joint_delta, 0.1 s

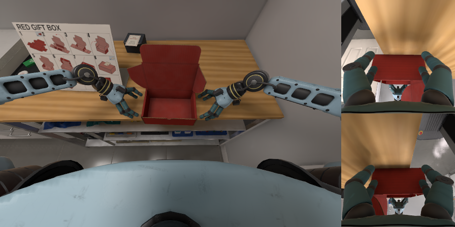R joints 86 74 -104 122 -73 50 39, 391 -160 889, 2 58 -82, -100 5 1, 96, tips 19 -56 131, 19 56 131, -19 56 131, -19 -56 131. L joints 105 68 -124 116 -61 49 27, 404 167 891, -4 -57 -82, 100 -5 -1, 96, tips 19 56 131, 19 -56 131, -19 -56 131, -19 56 131. Torso joints 678. Base. Head 0 63. Camera 117 1 1358, 46 0 -89, -1 -100 0

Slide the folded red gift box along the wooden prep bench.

R499500499501496498503501t500500500i500500500m500500500 L494503499500499493495501t500500500i500501500m500500500r500499500 B500500500 E500500
